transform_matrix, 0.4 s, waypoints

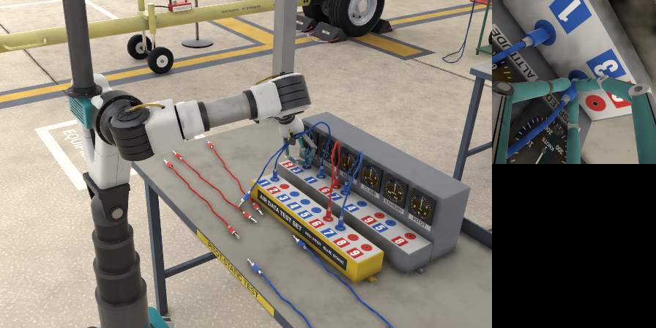R 701 -57 96, 44 -4 -90, -36 91 -22, 9, tips 0 -12 198, 7 5 196, -12 5 199. Base. Camera -407 -1311 1020, 49 72 -49, 83 -56 1
matrix: -0.823 -0.357 0.441 0.701 -0.417 0.908 -0.044 -0.057 -0.384 -0.220 -0.897 0.096; gripper: 0.009; thumb: 0.000 -0.012 0.198; index: 0.007 0.005 0.196; middle: -0.012 0.005 0.199
base: 0.000 0.000 0.000

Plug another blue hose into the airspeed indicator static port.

matrix: -0.825 -0.360 0.437 0.702 -0.422 0.905 -0.050 -0.059 -0.377 -0.226 -0.898 0.084; gripper: 0.032; thumb: 0.000 0.015 0.187; index: -0.022 -0.013 0.182; middle: 0.023 -0.013 0.181
